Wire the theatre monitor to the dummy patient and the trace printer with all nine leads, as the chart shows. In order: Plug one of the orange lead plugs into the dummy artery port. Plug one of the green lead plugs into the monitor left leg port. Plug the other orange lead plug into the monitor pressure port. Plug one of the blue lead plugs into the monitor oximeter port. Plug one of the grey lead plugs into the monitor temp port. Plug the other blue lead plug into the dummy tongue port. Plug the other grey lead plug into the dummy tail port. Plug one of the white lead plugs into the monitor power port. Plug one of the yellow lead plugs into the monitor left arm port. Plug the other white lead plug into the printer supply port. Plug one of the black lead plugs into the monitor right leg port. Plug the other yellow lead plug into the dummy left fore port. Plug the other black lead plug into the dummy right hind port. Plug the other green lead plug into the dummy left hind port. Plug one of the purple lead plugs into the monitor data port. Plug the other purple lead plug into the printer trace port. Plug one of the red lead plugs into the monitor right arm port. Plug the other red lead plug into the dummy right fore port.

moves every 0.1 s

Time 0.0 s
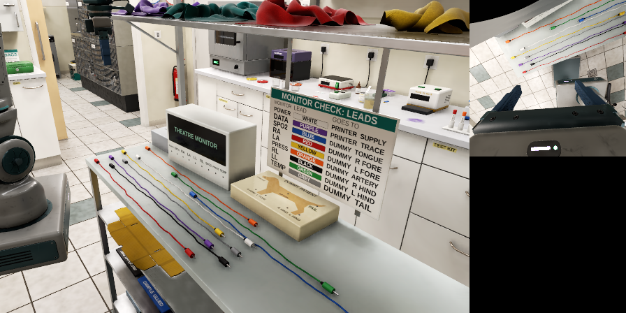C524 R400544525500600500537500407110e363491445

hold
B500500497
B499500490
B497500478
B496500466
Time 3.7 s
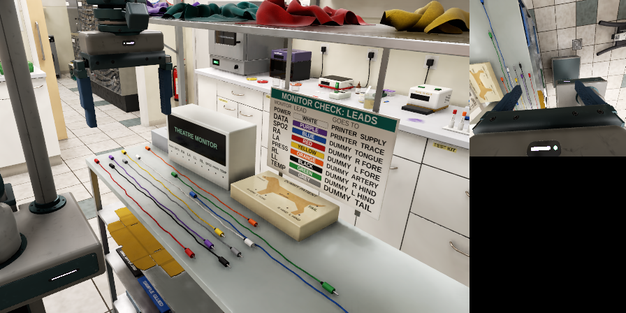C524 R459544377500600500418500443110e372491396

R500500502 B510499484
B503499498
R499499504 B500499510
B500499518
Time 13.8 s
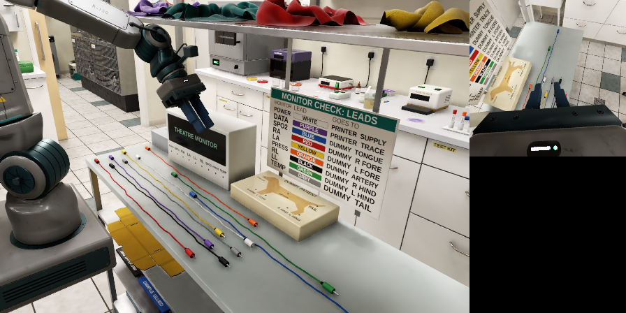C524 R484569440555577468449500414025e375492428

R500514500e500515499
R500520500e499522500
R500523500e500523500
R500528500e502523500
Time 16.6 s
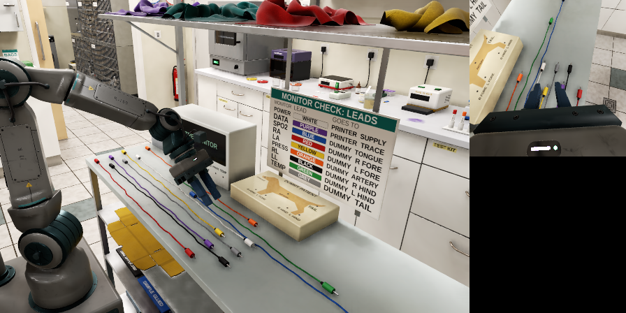C524 R489619442555577468449500414028e381539428

R540525518498499496500
R544528521497498496500
R545526523498498495500
R541524522498498496500
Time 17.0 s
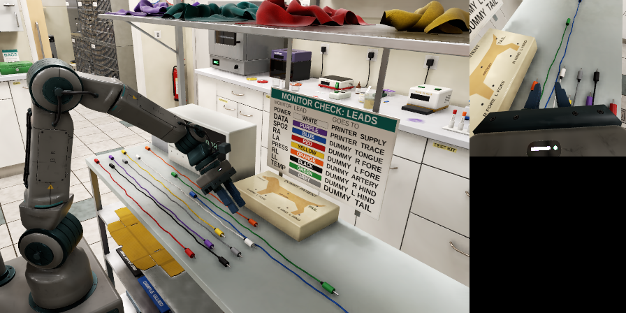C524 R506630451560573466451500413028e406541427

R536521519499499496500
R523514512
R511508506
R504504502
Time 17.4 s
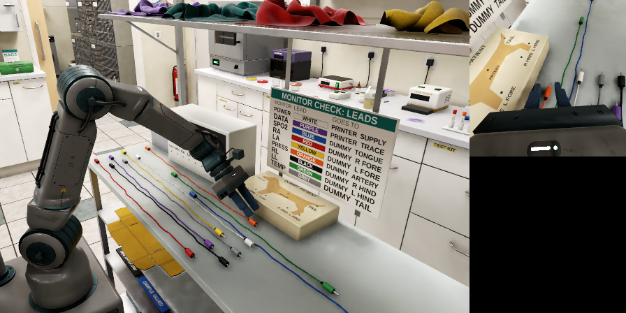C524 R514635455562571466452500412028e420545429

R504505501
R505506501
R504505501
hold
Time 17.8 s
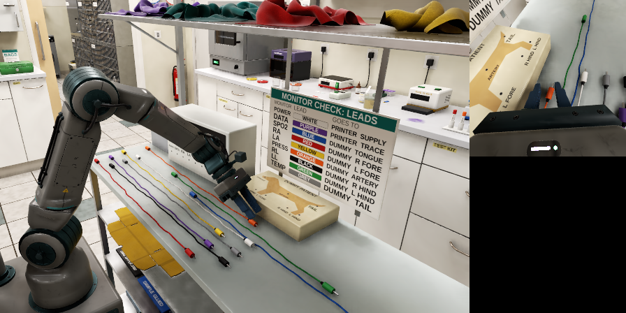C524 R516638456562571466452500412028e423546429

R501501500499500500500
hold
hold
hold
R500501499
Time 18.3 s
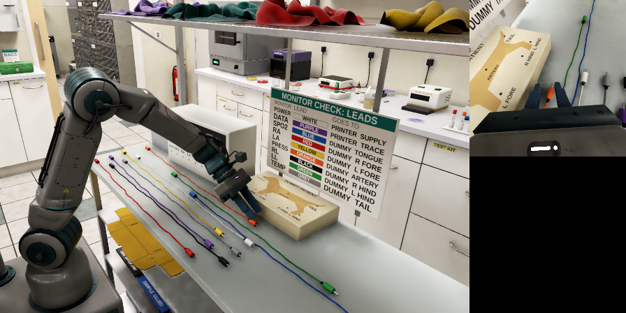C524 R516638456562571466452500412028e424546429

R500503498
R499505497
R499506497500499499500
R500506498
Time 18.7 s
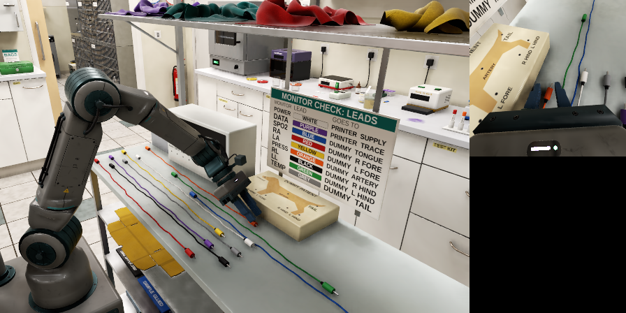C524 R516640454563570466452500412028e424546429

R500506499
R500506500
R500506500
R500506500
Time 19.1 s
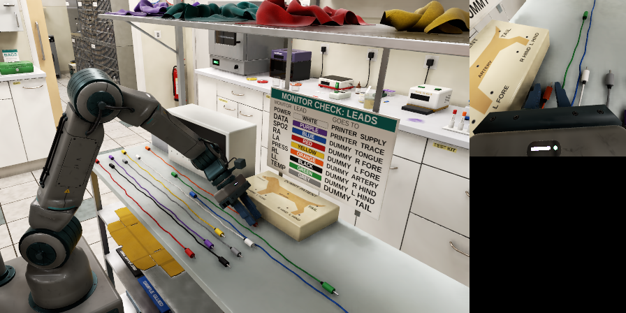C524 R516642454563570466453500412028e425547429

R500506500
R500506500
R500506500
R500506500
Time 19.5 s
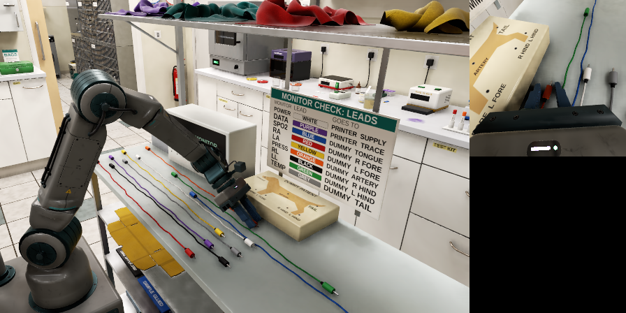C524 R516644454563570466453500412028e427547430

R500507500
R500500500
hold
hold
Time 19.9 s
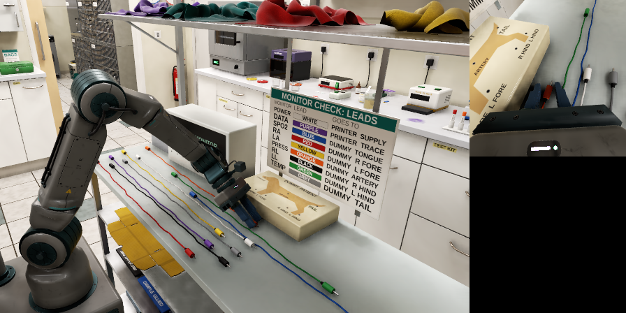C524 R516644455563570466453500412028e427547430

hold
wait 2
R498500502
R496500504
hold
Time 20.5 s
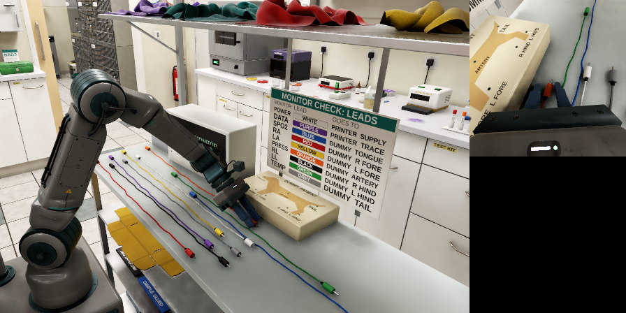C524 R515644455563570466453500412028e426547430

hold
hold
R500500500501500500472
hold
hold
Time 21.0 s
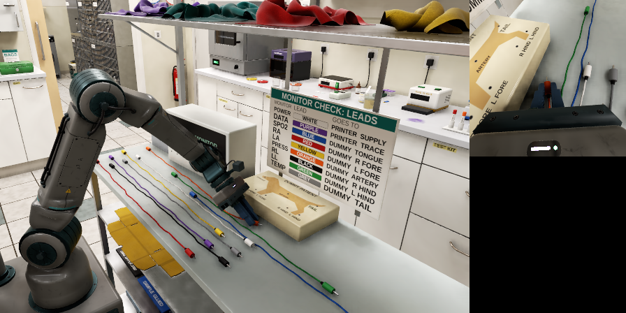C524 R515644456563570467453501412012e426547430

hold
R500499500500501501500
R500490500502504505500
R501481500505507510500
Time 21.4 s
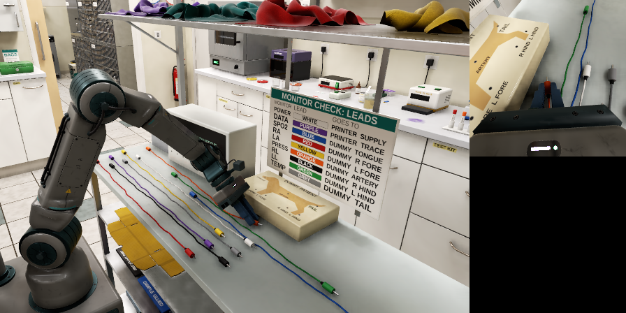C524 R515643456560572466451500413012e426547430

R501477500508509513500
R501480501510510514500
R502482503511510514500
R503482504511510514500
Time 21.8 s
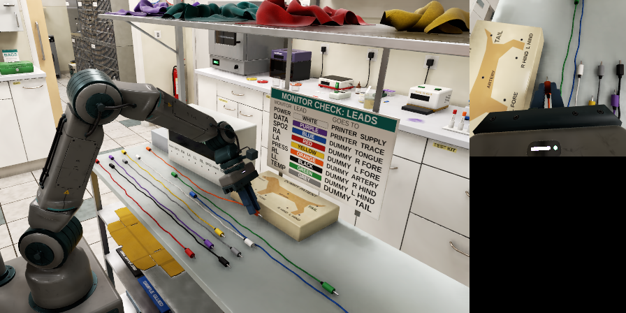C524 R516634456541586469439501420012e426547427

R505484504511510514500
R506485505512511514500
R508486506512511513500
R510487508513511512500e525514491
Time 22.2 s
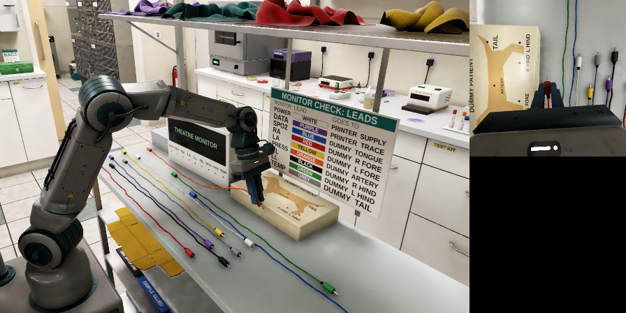C524 R518628458520596480428500430012e433550424

R513489511513511511500
R516490513514511511500
R518492517514510511500
R520494519515510510500
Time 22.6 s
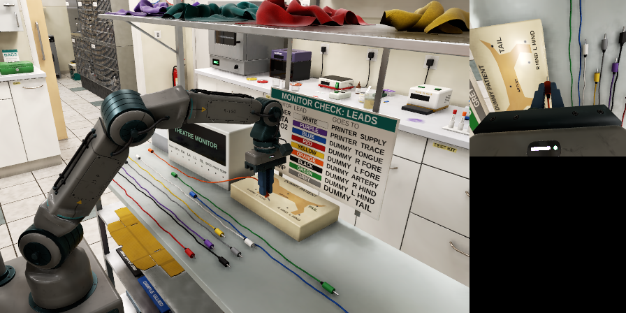C524 R524624463503600497418500442012e445558422

R521496519515510510500
R520497518515511509500
R518498517515511508500
R517498515516511507500
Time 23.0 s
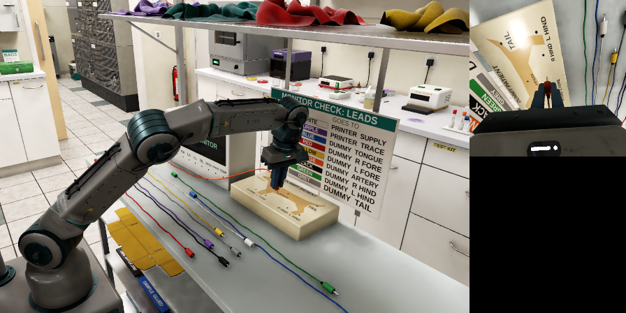C524 R532622470491598518411500455012e457568423

R515498513517511507500
R514498511517511507500
R512498510517510506500
R511498511517510505500
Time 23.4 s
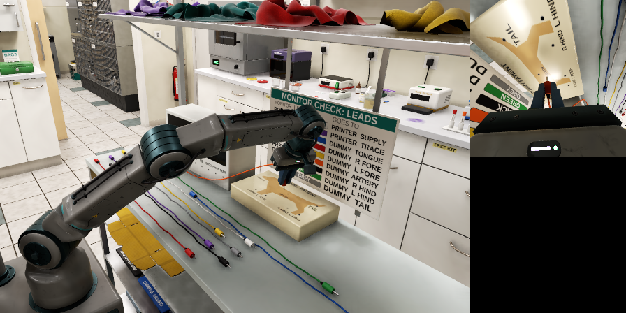C524 R537622475486590542405500469012e463575420

R510498509517511504500e505508479
R509499508517511504500
R508501506517511503500
R507503506515509503500
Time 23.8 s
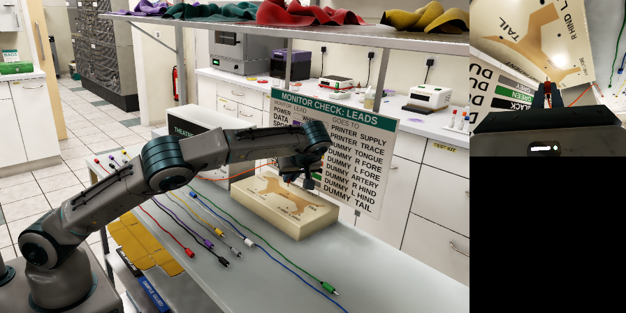C524 R541621479490577563401500484012e464578411

R504503503510506502500
hold
hold
hold
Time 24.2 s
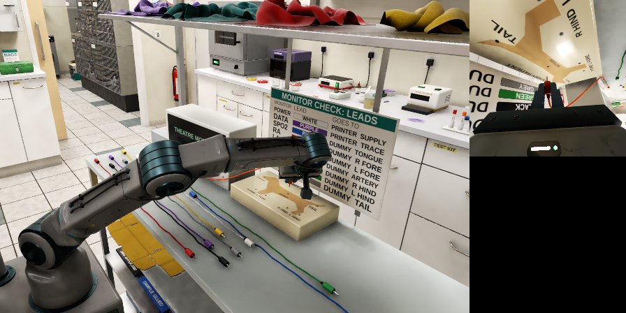C524 R542622479492571570401500489012e464579408

hold
R499501500
R499503499
R499505498
R499506498
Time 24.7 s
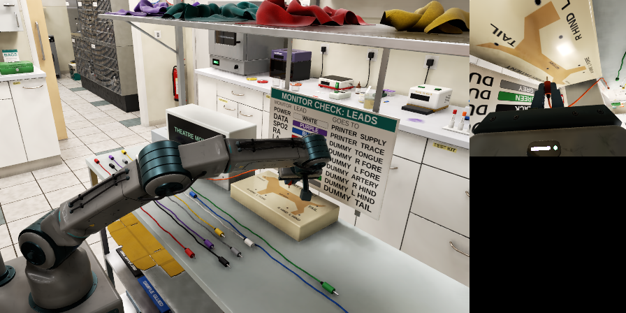C524 R542623479492571570401500489012e464579407

R499506498499499499500
R499506498
R499506498
R499506498
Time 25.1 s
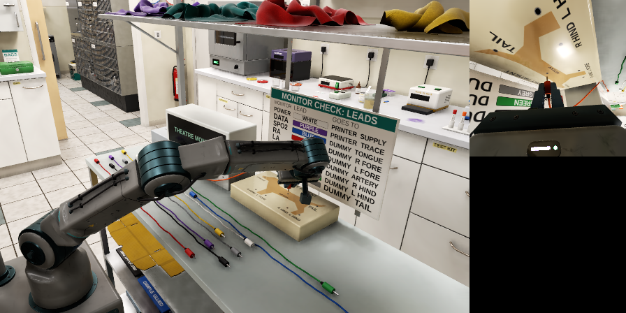C524 R542626478492571569401501488012e464579407

R499506499
R499506500
R500506500
R500506500
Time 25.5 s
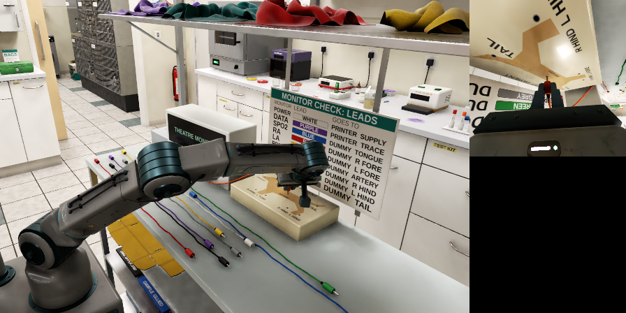C524 R541628478492571570401501488012e464579406

R500508500
R500508501
R500509501
R500509501
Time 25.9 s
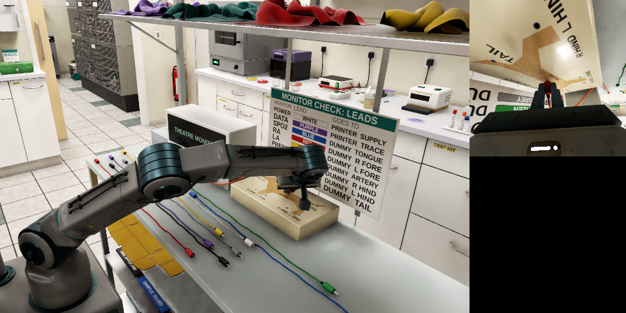C524 R541630478492571570401501488012e464579405

R500511501
R500512501
R500514501
R500513501
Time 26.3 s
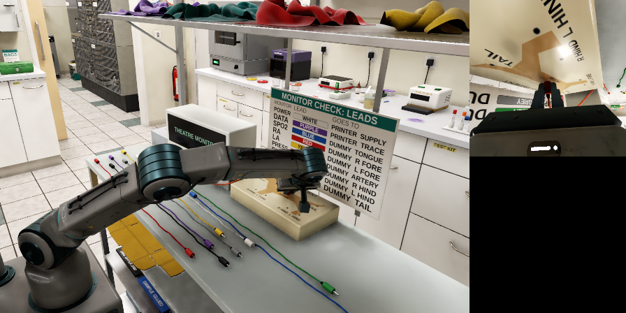C524 R541631478493571570401501488012e464579405

R500515501
R501501501499500500500
hold
hold
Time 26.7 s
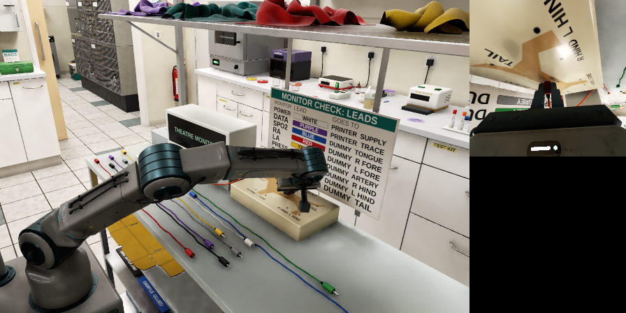C524 R541631478492571570401501488012e464579405

R500501501500500500500
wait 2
R500502502499500500500
R500503502
hold
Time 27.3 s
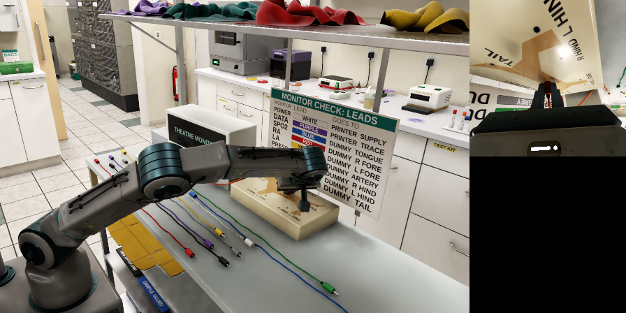C524 R541631478492572569401501488012e464579406

R500503501
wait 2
R500501501
R500499501
R500498501
hold
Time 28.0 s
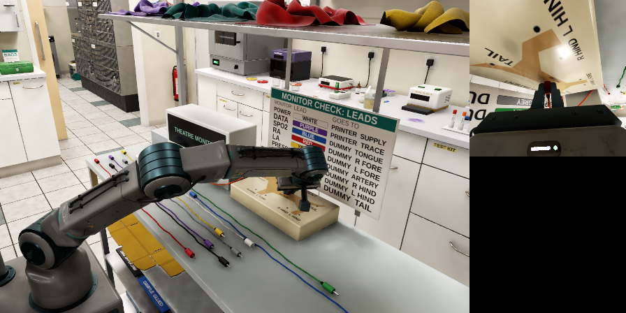C524 R541631478492572569401500488012e464579406

hold
R500498501501500500510
hold
hold
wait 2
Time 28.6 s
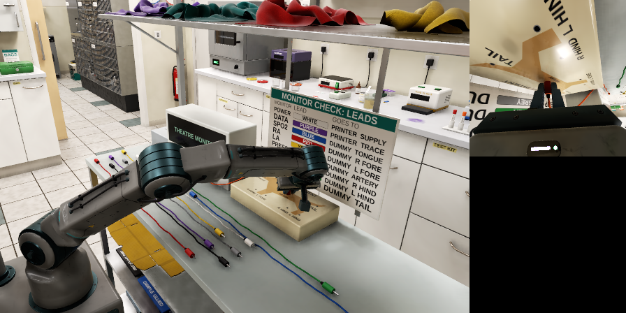C524 R542631478492572569401500488022e464579406

hold
hold
hold
R500495495
R501486487
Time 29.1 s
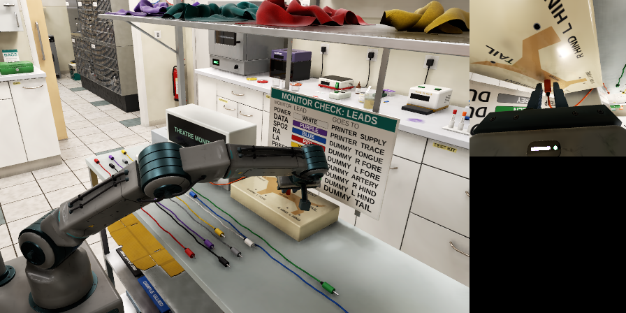C524 R542629477492571570401500488022e464579406

R492477481499498500500
R475471481497493500500
R460472486495488499497
R453478490494483498500
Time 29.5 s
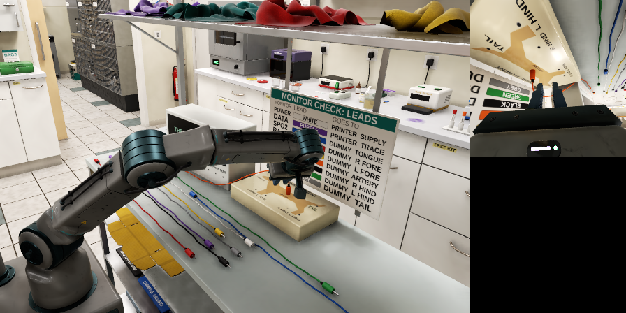C524 R531618470486575565403501477019e457572403

R454486494493481499500e481481498
R457491497493480499500
R461495499493480498500
R464497501494480497500
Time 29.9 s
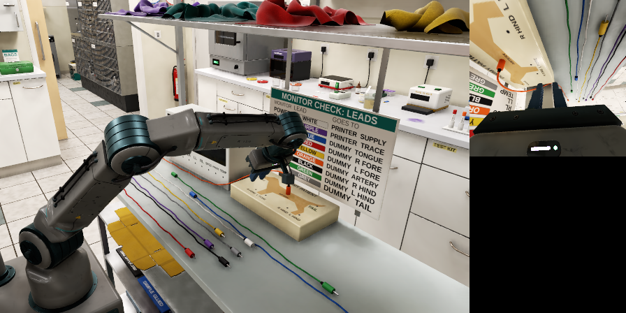C524 R516615469473580554411500455019e450564403

R466498503494480496500
R469499503494480496500
R470500505494480496500
R472501506494480496500
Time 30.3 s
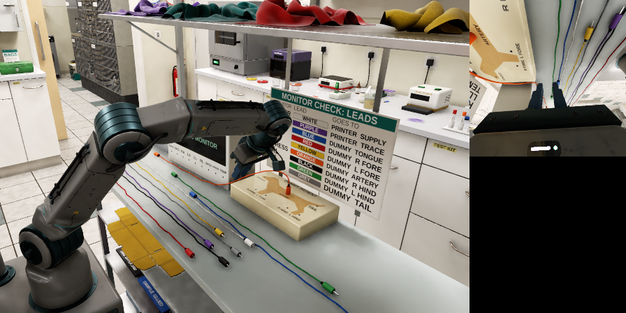C524 R502615471465586536429501430019e445560407

R474501506495481495500
R475501506495481494500e491492506
R475502507496481494500e491493506
R477503507496480494500
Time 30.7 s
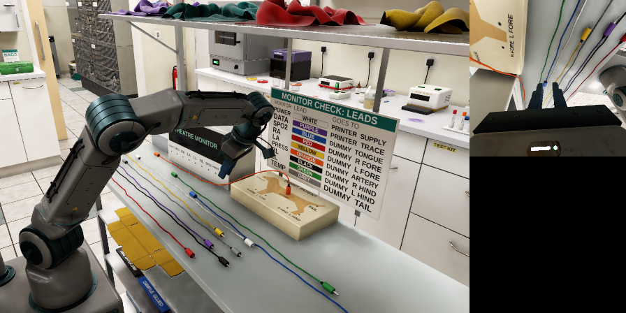C524 R492615473464591521450501413019e441556410

R478503508497481494500
R478503509497481494500
R479504509497481494500
R480504509498480493500
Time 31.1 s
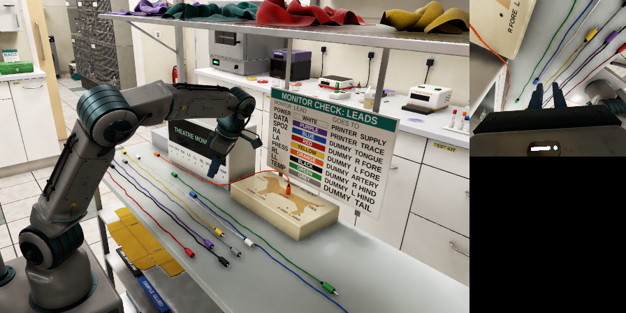C524 R484617476468594510472500404019e437553413

R481504509499481493500
R481504510499481493500e488493504
R482504510499481493500e489494504
R483504511500481493500e488493504
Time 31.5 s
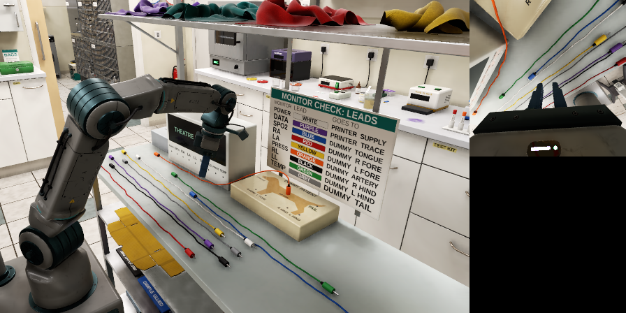C524 R476619481477597499502500400019e432550415

R483504511501481493500e487493504
R484505511501481493500e487493503
R488504508501485494500
R494502504501492497500
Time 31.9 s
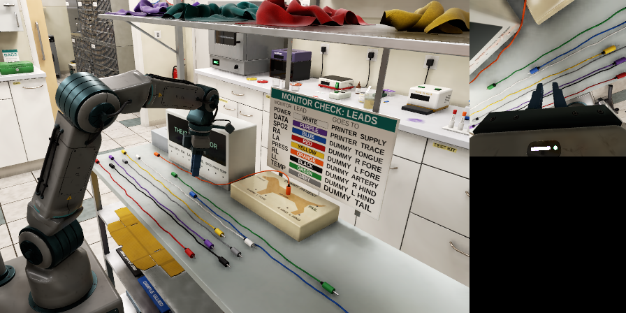C524 R470620485487599496525500403019e426547417

hold
hold
R500499500500500500500
R499500501500499500500
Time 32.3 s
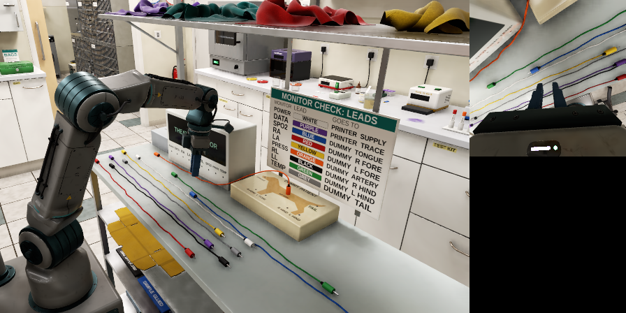C524 R470620485487599497526500403019e426547417

R494502505501492497500
R489505509502485494500
R485506512502481493500
R486506512503481493500e489496499
